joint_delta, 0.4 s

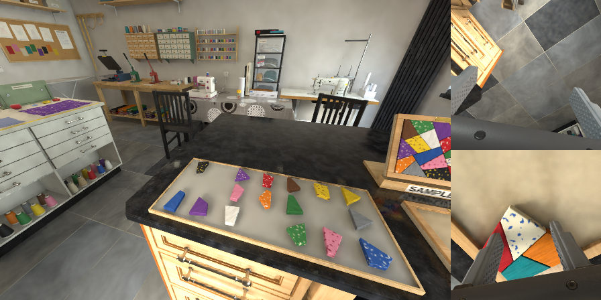R joints 99 128 -94 72 -96 91 -85, 25 -719 36, 0 0 -100, 49 -87 0, 57. L joints 15 141 34 99 -24 115 -145, 218 263 432, 0 0 -100, 0 100 0, 110. Torso joints 449. Base. Head -23 31. Camera 123 -35 412, 79 -34 -51, -39 -92 0

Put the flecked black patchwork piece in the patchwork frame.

R487499520502504513501506
